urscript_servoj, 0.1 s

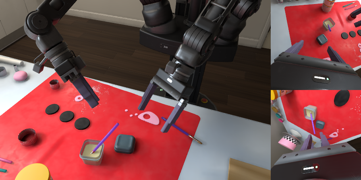R joints 1 50 -18 58 36 73 28, 674 -170 174, 13 63 -77, -77 -43 -48, 34. L joints -24 37 -11 103 -6 13 -15, 630 9 129, 47 -30 -83, -53 -85 0, 101. Torso joints 505. Camera 1079 129 652, -69 -28 -67, -37 93 0
servoj([0.0152, 0.8801, -0.3215, 1.0176, 0.6313, 1.2712, 0.4966]) # right
rq_move(177) # right
servoj([-0.4158, 0.6526, -0.1962, 1.7894, -0.0975, 0.2339, -0.2670]) # left
rq_move(21) # left
set_torso([0.505])

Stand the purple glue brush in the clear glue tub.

servoj([0.0089, 0.8417, -0.3266, 1.0471, 0.6213, 1.2862, 0.5017]) # right
servoj([-0.4158, 0.6535, -0.1964, 1.7880, -0.0975, 0.2343, -0.2668]) # left
